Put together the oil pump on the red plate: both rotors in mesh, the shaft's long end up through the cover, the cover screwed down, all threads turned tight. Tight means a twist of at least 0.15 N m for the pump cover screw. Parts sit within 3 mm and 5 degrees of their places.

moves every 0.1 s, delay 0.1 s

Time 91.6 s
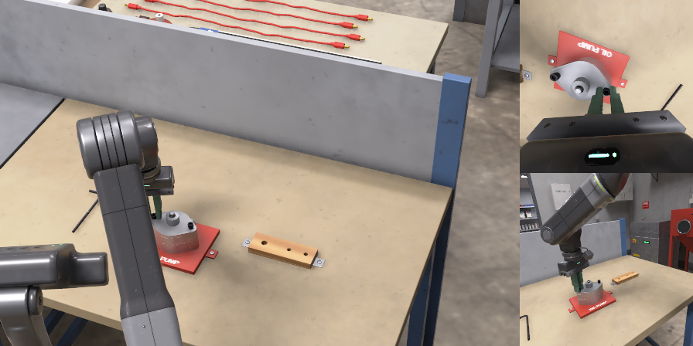C542 R421839598500600500400500498012e425723525

R501499499501513500500
R501499499501534500500
R501499499500549500500
R501499498500554500500
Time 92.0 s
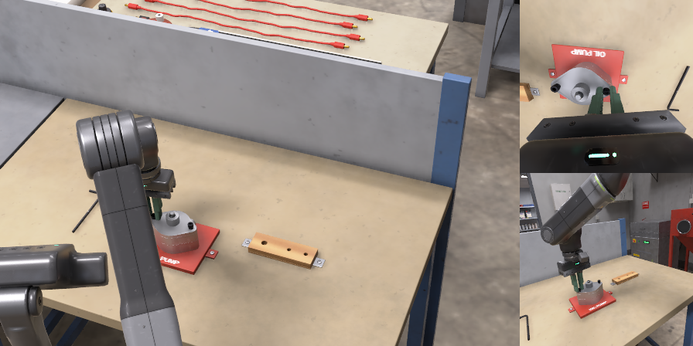C542 R421839598500600500405500531012e425723524

R501500498500555500500
R501500498500555500500
R501500498500555500500
R501500498500554500500
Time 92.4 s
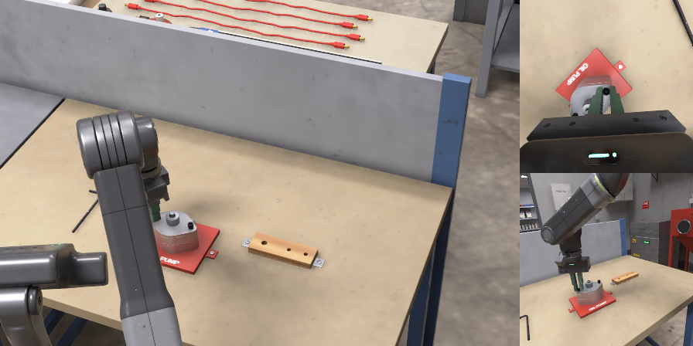C542 R421839598500600500459500591012e425723525

R501500498500554500500
R501500498500555500500
R501500498500555500500
R501499498500554500500
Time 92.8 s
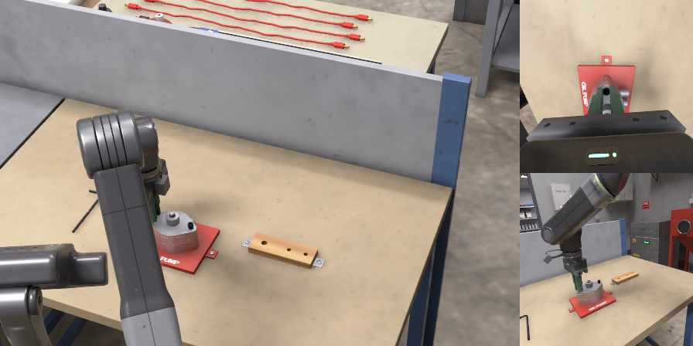C542 R421839598500600500539500592012e425723524

R501499498500554500500
R501499498500555500500
R501499498500555500500
R501500498500555500500
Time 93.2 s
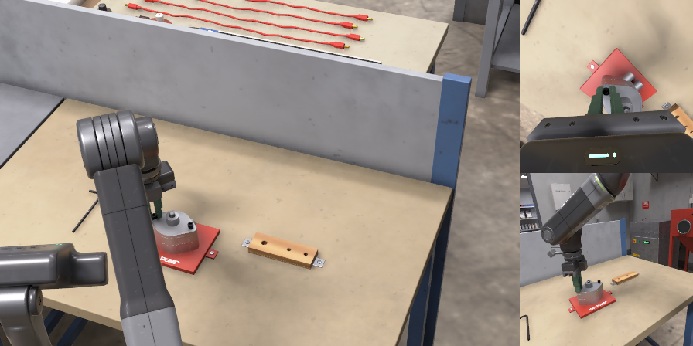C542 R421839598500600500594500533012e425723524

R501500498500555500500
R501500498500554500500
R501500498500554500500
R501500498500555500500
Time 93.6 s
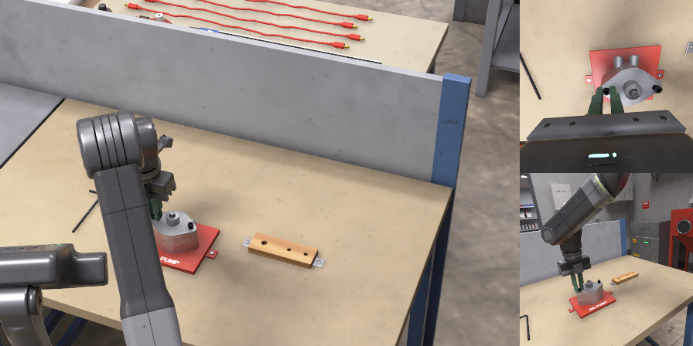C542 R421839598500600500588500453012e425723524

R501500498500555500500
R501500498500554500500
R501500498500554501500
R501500498500555501500
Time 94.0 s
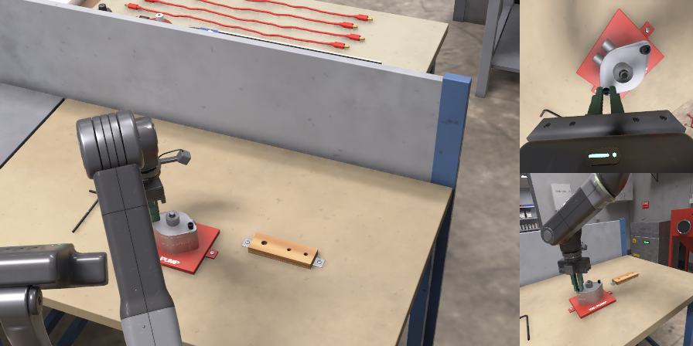C542 R421839598500600500526500403012e425723524

R501499498500555500500
R501499498500555500500
R501499498500554500500
R501500498500554500500
